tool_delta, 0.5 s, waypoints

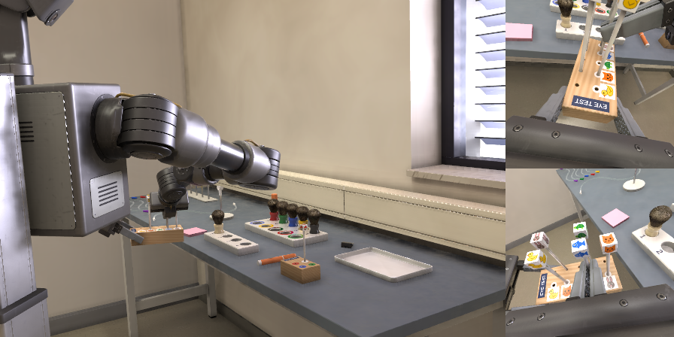R -284 345 1610, -22 58 78, 97 2 26, 4. L -375 405 1591, 78 58 22, 27 -1 -96, 70. Camera 478, -1 13 99, 100 5 0

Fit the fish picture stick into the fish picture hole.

R497500501501500501496 L501500499500501500490
